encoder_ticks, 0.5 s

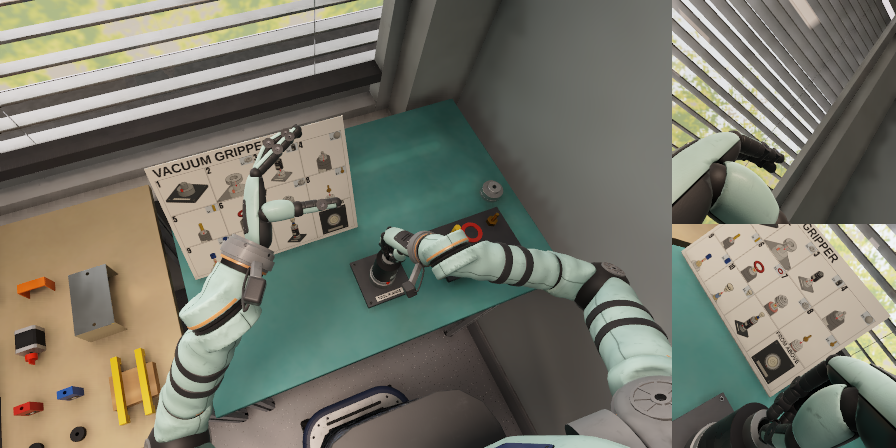R joints 37 42 -46 120 58 -97 79, 434 -120 155, 0 0 -100, 96 27 0, 4, tips 13 30 105, 17 46 105, 3 47 105. L joints 38 25 -10 129 49 -49 107, 447 44 540, 15 -98 12, -93 -18 -31, 81, tips 13 10 103, 18 -89 104, 3 -89 105. Torso joints 376. Base. Camera 182 134 953, 40 -19 -90, -35 -93 4
2465,2529,1528,3412,2708,946,2952,4,13,30,105,17,46,105,3,47,105,2478,2331,1929,3511,2603,1493,3263,81,13,10,103,18,-89,104,3,-89,105,376,0,0,2048

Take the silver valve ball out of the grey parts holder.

2460,2525,1525,3408,2695,953,2952,0,13,36,103,17,42,104,4,43,104,2478,2331,1929,3511,2603,1493,3263,81,13,10,103,18,-89,104,3,-89,105,376,0,0,2048
